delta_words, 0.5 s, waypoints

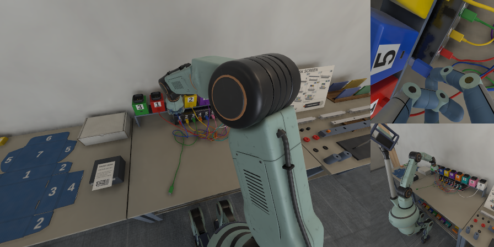R -53 497 533, 2 94 35, 17 34 -92, 12, tips 0 28 102, 7 1 144, -6 2 144. Base. Camera 644, 0 75 66, 100 0 0

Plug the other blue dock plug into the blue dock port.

R left 1 down 1 away 4 tipleft 1 close 3t500500500i491500496m511499495 B500500500
